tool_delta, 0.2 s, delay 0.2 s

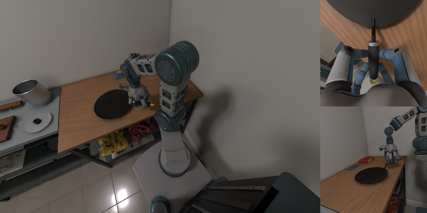R -124 585 452, 6 100 -1, 84 -5 55, 39, tips 0 -29 156, 29 0 157, 0 29 157, -29 0 157. Base. Camera 659, 0 81 59, 100 0 0

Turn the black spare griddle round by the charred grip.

R498411495502499526485t500517493i474500486m500474486r526500487 B500500500
